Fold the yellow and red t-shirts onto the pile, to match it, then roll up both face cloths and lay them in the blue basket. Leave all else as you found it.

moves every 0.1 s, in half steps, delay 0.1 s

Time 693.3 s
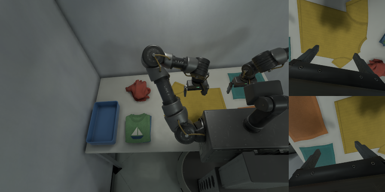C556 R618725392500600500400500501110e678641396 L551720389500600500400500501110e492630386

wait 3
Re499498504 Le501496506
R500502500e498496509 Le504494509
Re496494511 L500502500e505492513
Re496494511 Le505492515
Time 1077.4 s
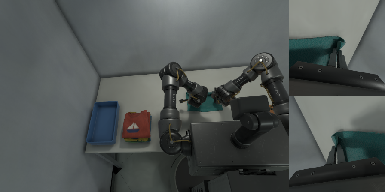C556 R596764419493568573498573432005e633669395 L557765420511568572502427568005e514670396

hold
hold
hold
R502496502490502500500 L500496502490500502500
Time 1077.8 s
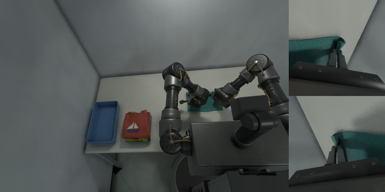C556 R595764419494566575498575433005e629670395 L557765420511567574502426567005e518671396

R503492504479502498500 L499492506480500502500
R502490508473502499500 L500490508474498501500
R502492508471500500500 L500490508474498501500
R502492510467502499500 L500492510468498505500
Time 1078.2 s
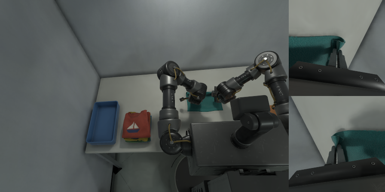C556 R596763420495575565498565424005e637667394 L557763421509575565502435576005e511668396

R502494510461502498500 L501494512460498506500
R501496512456502497500 L501496512456498505500
R501498512454502497500 L501498514456498503500e479486496
R499500515454502497500 L501500514456498505500
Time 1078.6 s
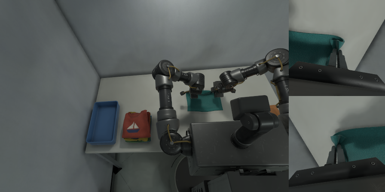C556 R596762422497590544498544410005e646663393 L557763423506590544503456590005e504665395

R501504514454502497500 L501504514456500505500
R501508514456500497500 L501508514455500508500
R501510514459500498500 L499510515456498505500
R501512512463500498500 L501512512462498504500
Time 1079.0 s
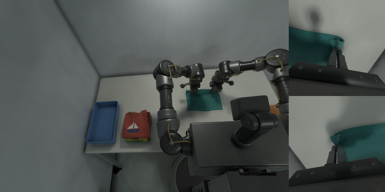C556 R596763425499599515498515401005e646664393 L557764426502599515504485599005e505665395

R502514512467502499500 L500514510468500503500
R500514510471500498500 L500514508472500504500
R502514508473500499510 L500510508474500503510
R499508506482500500504 L502508508482500502505
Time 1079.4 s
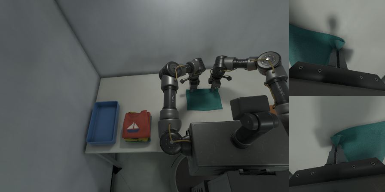C556 R596766427500600493497493400005e639669395 L557766428500600493503507600005e513670396

R501504504490500500513 L501504506490500500513
R501502504494500499500 L501502504494500499500
R499500504496500501508 L499500504496500501507
R500496510 L500498510
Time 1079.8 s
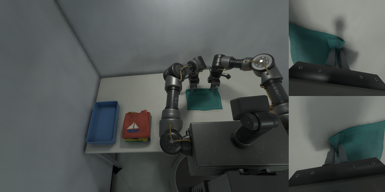C556 R596767428500599485497485401019e633672395 L557767430500599485503515599019e519673396

R501492516502500500500 L501492516502500502500
R501488516506500499500 L501488516504500499500
R499482513506500499503 L499482513506500499503
R498474502508500500500 L498474502508500500500
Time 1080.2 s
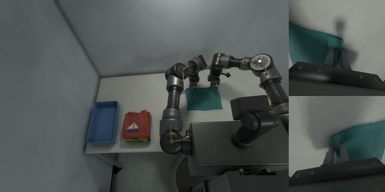C556 R596765431500599487497487401023e632671395 L558765432500599486503514599023e522673395

R498468492508500500500 L500468490510500500500
R500466480510500500500e535460493 L500466480510500500500
R500470471510500500500 L498470472510500500500
R499482467510500500500 L498482470510500500500e465470497
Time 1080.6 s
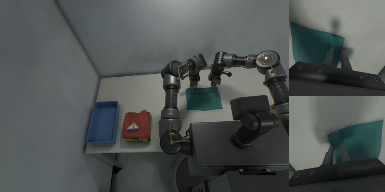C556 R596759429500600493497493400022e636666394 L558759430500600493503507600023e516667395

R499494467508500500500 L499494467508500498500
R499502465506500501500 L501502465506500499500
R499504467506500499500 L499504465506500499500
R499502476504500499500 L499502478
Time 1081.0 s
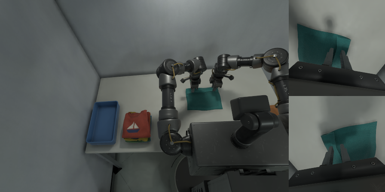C556 R596758423500600498497498400022e642662393 L557758425500600498503502600023e510663395

L500500490
hold
hold
hold
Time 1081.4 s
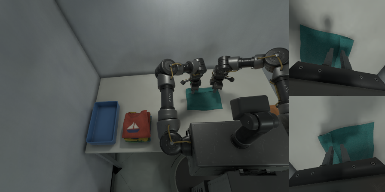C556 R596758420500600500497500400022e644662393 L557758422500600500503500600023e508663395

hold
R500512510502500500500 L498512509502500502500
R501524522504500499503 L500522518504500501503
R500530529504500501500 L501530522506500501500
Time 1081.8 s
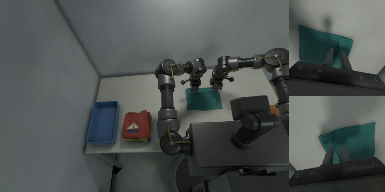C556 R596760421501600501497501400022e643662393 L557760423500600501503499600023e508663395

R499526527506500501500 L500528518
R500522518506500501500 L499524513506500501500
R500518510506500501500 L500518508
R501518506 L501516504504500499500
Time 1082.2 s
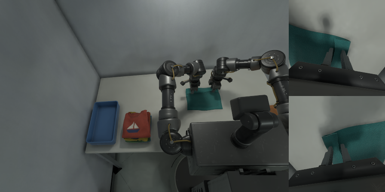C556 R596765426500600504497504400025e642667394 L557765426500600504503496600026e509667396

R500516502 L500514502
R500514500 L500514500
R500510500 L498510500
L500506500500500500497
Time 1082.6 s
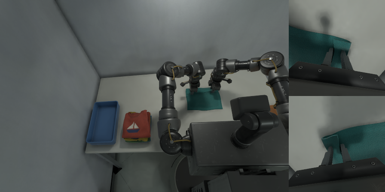C556 R596768427500600505497505400025e642669395 L557768427500600505503495600026e510670396

R500502500 L500502500500500500509
R500502500500500498497
R500502500500500498509
hold
